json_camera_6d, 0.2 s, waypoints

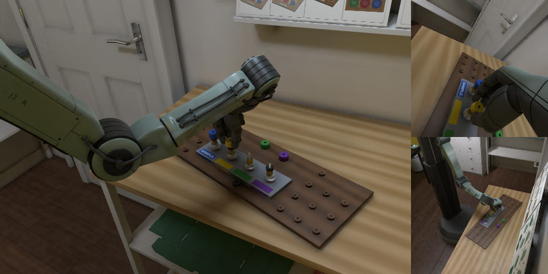R 68 8 1000, 11 82 56, -46 -46 76, 19, tips 18 37 148, 31 74 150, 8 75 150, -13 48 74. Base. Camera 1473, -12 -82 -57
{"arm": {"position": [0.068, 0.008, 1.000], "rotation": [-0.879, 0.347, -0.326, -0.462, -0.457, 0.760], "gripper": 0.019, "thumb": [0.018, 0.037, 0.148], "index": [0.031, 0.074, 0.150], "middle": [0.008, 0.075, 0.150], "ring": [-0.013, 0.048, 0.074]}, "base": [0.000, 0.000, 0.000]}

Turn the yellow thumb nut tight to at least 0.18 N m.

{"arm": {"position": [0.068, 0.007, 1.001], "rotation": [-0.988, 0.154, -0.021, -0.105, -0.557, 0.824], "gripper": 0.004, "thumb": [0.022, 0.054, 0.143], "index": [0.029, 0.065, 0.147], "middle": [0.007, 0.067, 0.146], "ring": [-0.013, 0.049, 0.071]}, "base": [0.000, 0.000, 0.000]}
